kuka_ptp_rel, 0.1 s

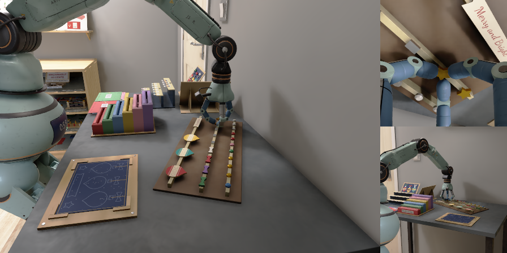R joints 12 51 68 3 52 -100, 592 -133 19, 0 0 -100, 7 100 0, 15, tips 0 -16 132, 13 7 132, -13 8 133. Torso joints 257. Base. Camera 349 -848 336, 18 90 -40, 98 -19 2

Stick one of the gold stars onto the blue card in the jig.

GRIP(0.0)
SET_index({index_x -1.1, index_y -1.1, index_z 0.2})
SET_middle({middle_x 1.1, middle_y -0.1, middle_z -0.7})
